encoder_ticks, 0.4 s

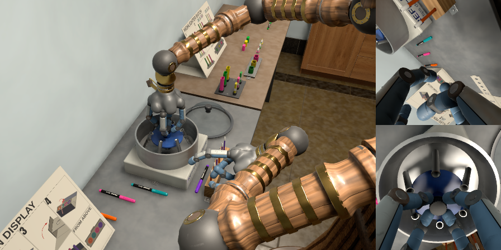R joints 55 73 -105 100 70 -80 -130, 651 -286 974, 0 0 -100, -100 1 0, 30, tips 0 -26 179, 24 0 180, 0 23 180, -24 -1 180. L joints 19 61 -125 131 6 -109 116, 453 -40 1000, 70 -3 -71, -71 2 -70, 47, tips 0 -30 133, 17 0 179, 0 -97 179, -17 0 179. Torso joints 517. Base. Camera 454 676 1829, 9 -75 -65, -99 -14 2
2674,2874,856,3190,2840,1143,571,30,0,-26,179,24,0,180,0,23,180,-24,-1,180,2259,2739,625,3537,2115,811,3364,47,0,-30,133,17,0,179,0,-97,179,-17,0,179,517,0,0,2048

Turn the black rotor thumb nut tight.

2687,2835,885,3190,2810,1112,872,11,0,-12,173,9,0,171,0,6,170,-9,-1,171,2258,2738,624,3536,2114,812,3364,47,0,-31,133,18,0,179,0,-97,179,-18,0,179,518,0,0,2048
